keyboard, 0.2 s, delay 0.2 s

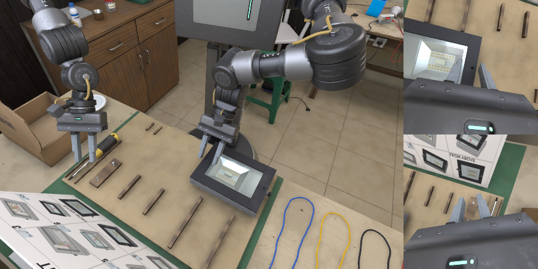R -297 525 393, -1 82 -58, -100 0 1, 28. L 35 584 443, -29 82 -50, -86 1 51, 39. Base. Camera 651, 2 74 68, 100 -3 0

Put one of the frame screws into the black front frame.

R> a1 f19 z10 L> d9 r37 w1 e4 j1 z17
